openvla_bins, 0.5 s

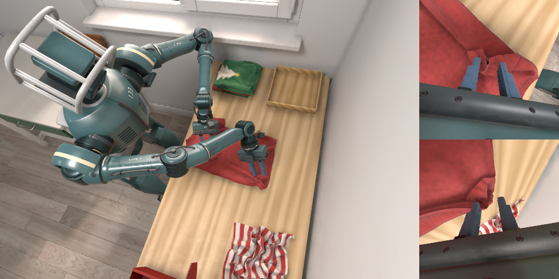R 207 138 1003, 34 86 38, 82 -8 -56, 30. L -11 36 1079, 6 92 38, -100 8 -3, 30. Base. Camera 1045, -14 -42 -89

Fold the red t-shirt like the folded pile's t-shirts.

110 110 104 173 131 118 78 136 94 120 153 141 131 79 128 128 128
